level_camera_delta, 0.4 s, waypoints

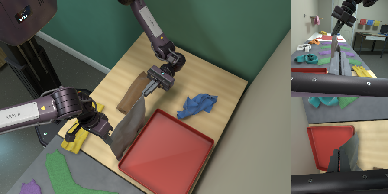R -116 895 313, 36 91 -23, -76 42 49, 2. L 19 900 516, -64 -3 -76, -76 0 65, 2. Base. Camera 1957, 2 88 48, 100 -2 0

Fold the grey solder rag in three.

R489512498500499501498 L489512497496504496498 B500500500
